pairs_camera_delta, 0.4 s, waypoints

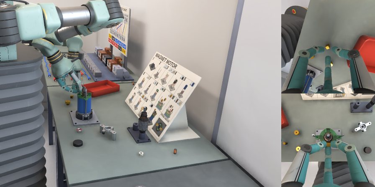R -268 -18 1220, 41 77 49, -13 58 -80, 7, tips 0 -13 147, 12 8 146, -6 3 146. L -347 -29 1470, -9 97 20, 9 -19 98, 24, tips 0 20 147, 17 -10 147, -17 -10 147. Base. Camera 1378, 8 -93 -36

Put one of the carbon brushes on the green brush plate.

R: position x=-1 y=+7 z=+3 rotation rx=-1.8 ry=-1.9 rz=+4.6 grip=-7 thumb thumb_x=+0 thumb_y=+4 thumb_z=-2 index index_x=-5 index_y=-3 index_z=-2 middle middle_x=+2 middle_y=-2 middle_z=-2 | L: position x=+0 y=+0 z=+0 rotation rx=+0.1 ry=+0.0 rz=+0.1 index index_x=+1 index_y=-1 index_z=+0 middle middle_x=+0 middle_y=+0 middle_z=+0 | base forward=+0 left=+0 turn_left=+0.0
